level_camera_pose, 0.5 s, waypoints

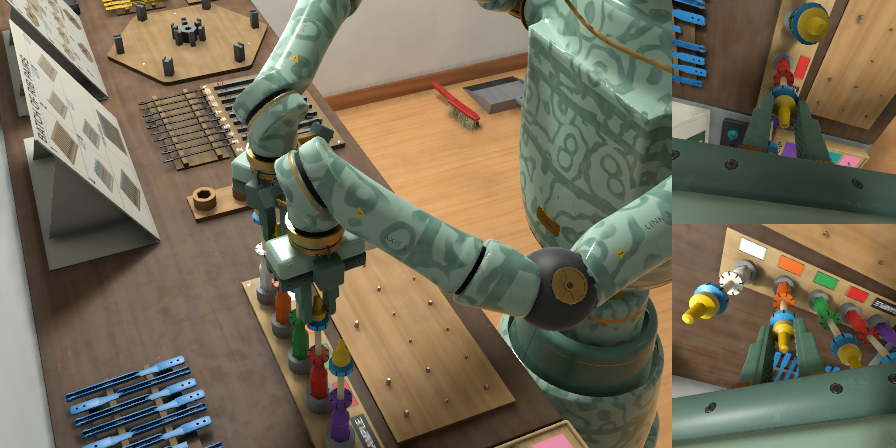R -79 735 808, 0 100 0, 84 0 -54, 21. L -22 734 671, 0 100 0, 90 0 44, 22. Base. Camera 1706, 0 66 75, 100 0 0
R480684452500600500584500446021 L494684418500600500590500544022 B500500500

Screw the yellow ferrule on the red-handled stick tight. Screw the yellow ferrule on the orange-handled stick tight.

R480684452500600500588500547036 L494684418500600500506500600031
